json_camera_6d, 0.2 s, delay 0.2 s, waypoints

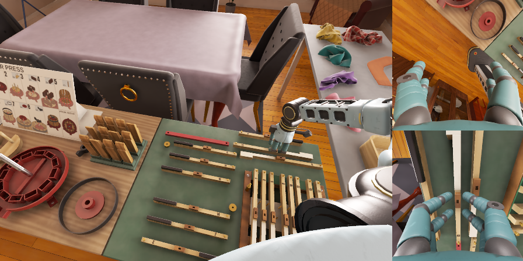R 331 67 805, 0 61 79, -23 77 -59, 17, tips 18 -16 131, 19 16 131, -19 17 131, -19 -16 131. L -489 204 294, 0 61 79, 91 -33 25, 112, tips 19 66 131, 19 -66 131, -19 -66 131, -19 66 131. Base. Camera 730, 0 -61 -79
{"right": {"position": [0.331, 0.067, 0.805], "rotation": [0.974, 0.178, -0.141, -0.227, 0.771, -0.595], "gripper": 0.017, "thumb": [0.018, -0.016, 0.131], "index": [0.019, 0.016, 0.131], "middle": [-0.019, 0.017, 0.131], "ring": [-0.019, -0.016, 0.131]}, "left": {"position": [-0.489, 0.204, 0.294], "rotation": [-0.412, -0.720, 0.558, 0.911, -0.325, 0.253], "gripper": 0.112, "thumb": [0.019, 0.066, 0.131], "index": [0.019, -0.066, 0.131], "middle": [-0.019, -0.066, 0.131], "ring": [-0.019, 0.066, 0.131]}, "base": [0.000, 0.000, 0.000]}

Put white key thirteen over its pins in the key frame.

{"right": {"position": [0.330, 0.077, 0.819], "rotation": [0.974, 0.178, -0.141, -0.228, 0.771, -0.594], "gripper": 0.008, "thumb": [0.018, -0.011, 0.131], "index": [0.019, 0.012, 0.131], "middle": [-0.019, 0.012, 0.131], "ring": [-0.019, -0.012, 0.131]}, "left": {"position": [-0.489, 0.204, 0.294], "rotation": [-0.412, -0.721, 0.557, 0.911, -0.326, 0.253], "gripper": 0.112, "thumb": [0.019, 0.066, 0.131], "index": [0.019, -0.066, 0.131], "middle": [-0.019, -0.066, 0.131], "ring": [-0.019, 0.066, 0.131]}, "base": [0.000, 0.000, 0.000]}
